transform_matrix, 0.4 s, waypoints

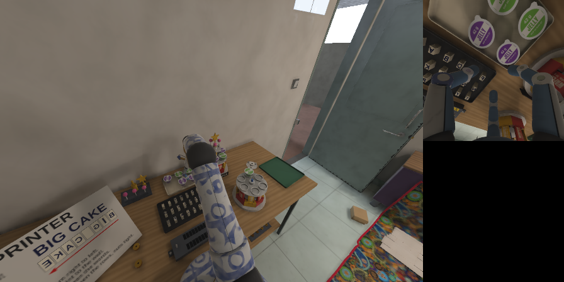R 619 -107 99, -1 -1 -100, 9 -100 1, 59, tips 0 -38 147, 33 19 147, -32 19 147. Base. Camera 17 107 770, 73 -42 -55, -50 -87 0
matrix: 0.996 0.093 -0.012 0.619 0.093 -0.996 -0.006 -0.107 -0.012 0.005 -1.000 0.099; gripper: 0.059; thumb: 0.000 -0.038 0.147; index: 0.033 0.019 0.147; middle: -0.032 0.019 0.147
base: 0.000 0.000 0.000

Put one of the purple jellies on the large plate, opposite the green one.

matrix: 1.000 0.021 -0.006 0.659 0.021 -1.000 0.002 -0.046 -0.006 -0.002 -1.000 0.064; index: 0.032 0.019 0.146; middle: -0.033 0.018 0.147
